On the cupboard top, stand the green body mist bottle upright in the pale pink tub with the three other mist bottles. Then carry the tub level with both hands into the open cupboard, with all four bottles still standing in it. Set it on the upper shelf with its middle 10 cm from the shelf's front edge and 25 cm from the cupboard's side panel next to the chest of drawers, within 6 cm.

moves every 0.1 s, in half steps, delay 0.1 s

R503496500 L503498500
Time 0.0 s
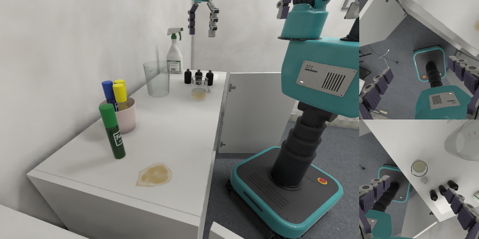C532 R517514428500600500452500588116e602398454 L565501354500600500452500588116e656394380

R503502500 L503502500
R503516500e494520498 L503516500e494520498
R503536500e494538498 L503534500e494538498
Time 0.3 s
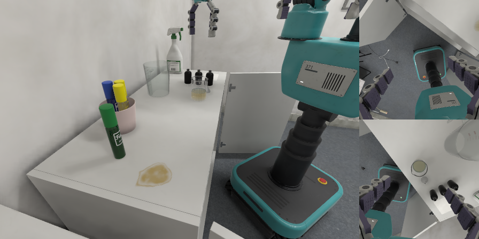C532 R517515428500600500452500588116e601399454 L565501354500600500452500588116e656395380

R503552500e494554498 L503552500e494552498
R503556500e494558498 L502556501e494556498
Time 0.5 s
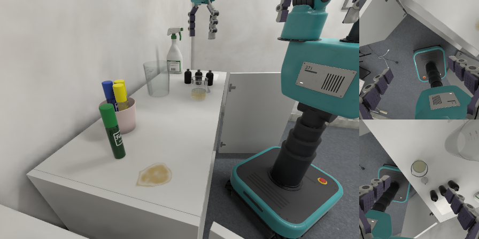C532 R517518428500600500452500588116e601403454 L565505354500600500452500588116e656399380

R503550500e498556499 L502550501e496556499
R502534501e502546501 L502534501e500546500
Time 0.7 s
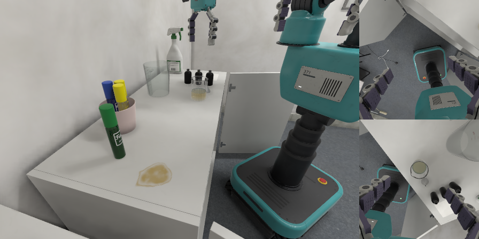C532 R517525428500600500452500588116e601407454 L565511354500600500452500588116e656403380

L503516500
hold
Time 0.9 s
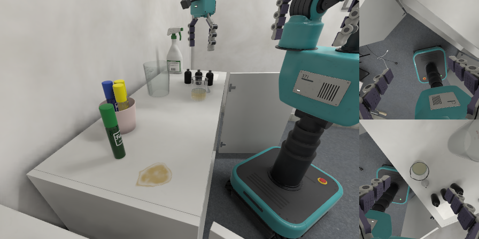C532 R517527428500600500452500588116e601411454 L565513354500600500452500588116e656406380

R503498500
hold
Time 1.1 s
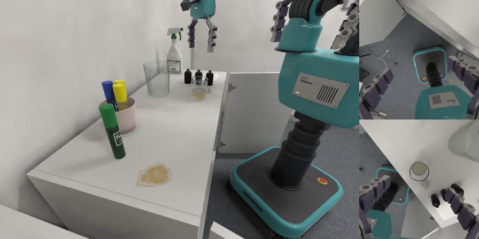C532 R517527428500600500452500588116e602411454 L565513354500600500452500588116e656407380

hold
R495498488499500502500
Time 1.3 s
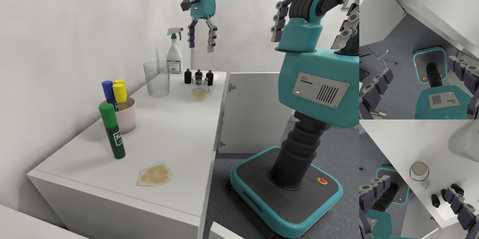C532 R517527428500600500452500588116e601411454 L565513354500600500452500588116e656407380

R485496474498498506500
R469496450495496509500
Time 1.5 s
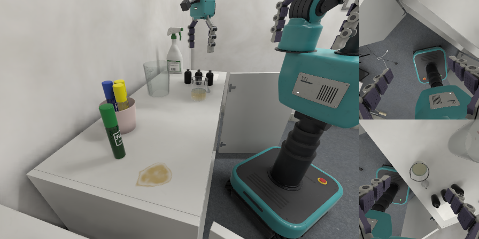C532 R515527425499600499451500587116e601411454 L565513354500600500452500588116e656407380

R454496427492496512490
R441494406490496515500
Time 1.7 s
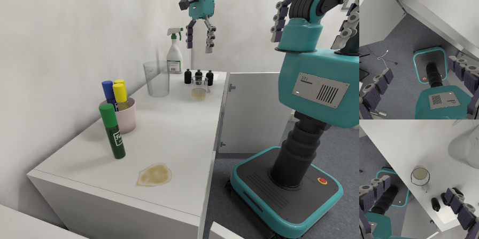C532 R511527419496600497450500587116e599412452 L565513354500600500452500588116e656407380

R433492393489494517484
R430490388489494517500
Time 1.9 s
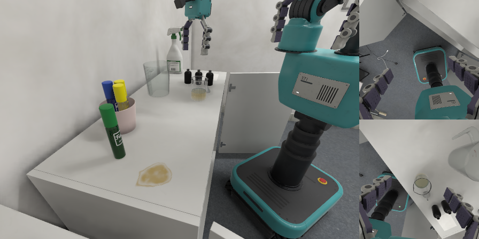C532 R507527413492600495449501586100e597413450 L565513354500600500452500588116e656407380

R428490384489494517494
R428490384489494517500
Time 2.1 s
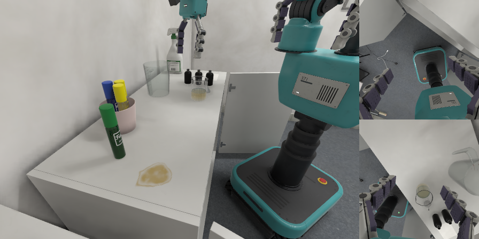C532 R501526403488599492448501585093e593416446 L565513354500600500452500588116e656407380

R426490383489496517495
R426488383489494517500
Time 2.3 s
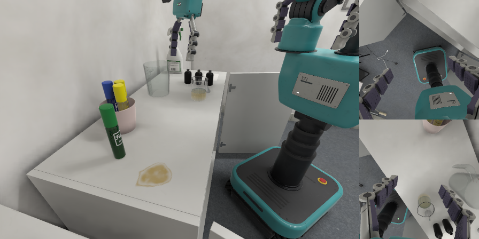C532 R495526393484598489446501584088e590419443 L565513354500600500452500588116e656407380

R426488383489496517494
R426490383489494517500
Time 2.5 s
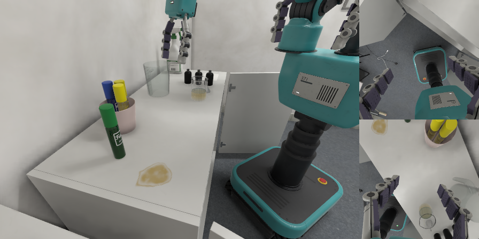C532 R488525384480597486445501584082e586422439 L565513354500600500452500588116e656407380

R426490383489494517493
R425492384489494517500
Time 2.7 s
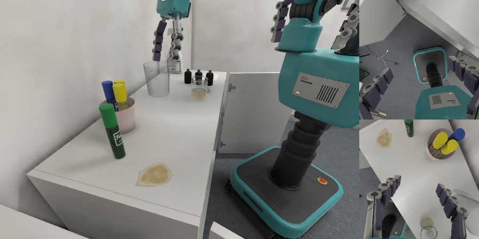C532 R481524372476595482443501582075e583426435 L565513354500600500452500588116e656407380

R425494384489494517500
R427498385487494518500
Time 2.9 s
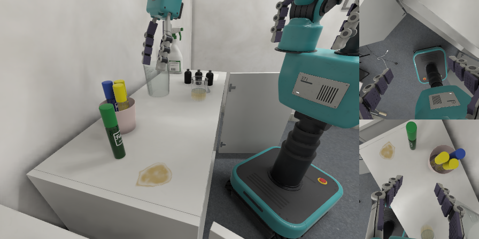C532 R474524362472594479442501582075e579431430 L565513354500600500452500588116e657407380

R427500388486494520500
R432506398486494522500
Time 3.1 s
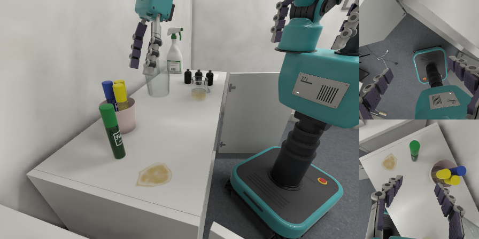C532 R468525353468591475441501580075e576437426 L565513354500600500452500588116e657407380

R440512413488494521500
R455516438489496517500
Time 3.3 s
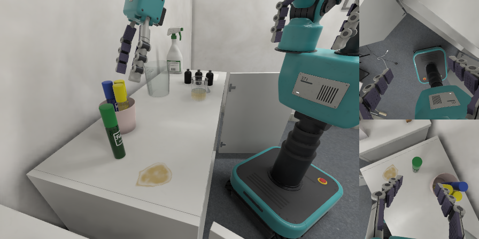C532 R464526347464589473440500580075e573443423 L565513354500600500452500588116e657407380

R471514463
R484508484495498506500
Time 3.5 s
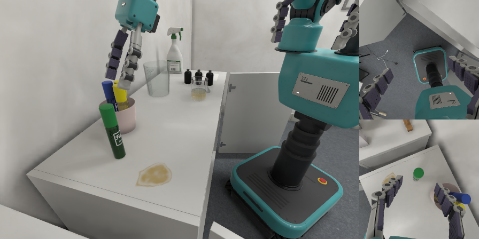C532 R461528342461587470439500579075e571446421 L565513354500600500452500588116e657407380

hold
hold
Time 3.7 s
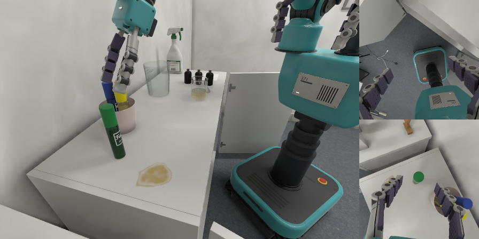C532 R460528342461587469438500579075e571447421 L565513354500600500452500588116e657407380

R502498501
hold
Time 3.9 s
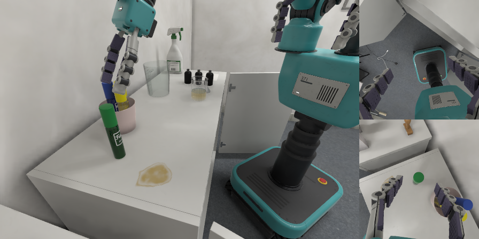C532 R460528342461587469438500579075e571447421 L565513354500600500452500588116e657407380

hold
hold
hold
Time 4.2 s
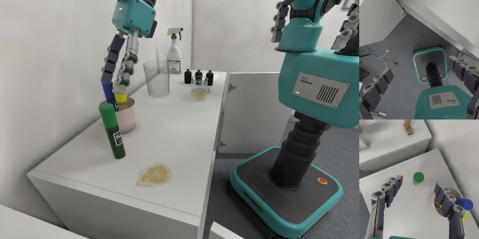C532 R460528342461587469438500579075e571447421 L565513354500600500452500588116e657407380

R503492503
hold
hold
